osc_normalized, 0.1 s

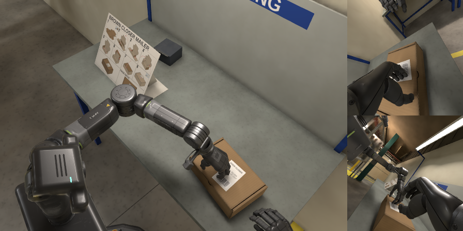R 485 -281 190, -2 79 -61, -2 61 79, 24, tips 15 27 124, 21 66 125, 4 66 125, -12 67 121, -28 69 109. L 514 -36 102, 1 15 -99, -50 85 13, 50, tips 15 -14 125, 21 -78 125, 4 -79 125, -12 -80 122, -27 -81 110. Base. Camera 120 -357 1107, 33 50 -80, 83 -55 0

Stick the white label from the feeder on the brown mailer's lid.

[0.000, 0.000, 0.000, 0.000, 0.000, 0.000, 0.49, 0.000, 0.000, 0.000, 0.000, 0.000, 0.000, 0.000, 0.000, 0.000, 0.000, 0.000, 0.000, 0.000, 0.000, 0.000, 0.003, -0.061, -0.003, 0.000, 0.000, 0.000, -0.04, 0.000, 0.000, 0.000, 0.000, 0.000, 0.000, 0.000, 0.000, 0.000, 0.000, 0.000, 0.000, 0.000, 0.000, 0.000, 0.000, 0.000, 0.000]
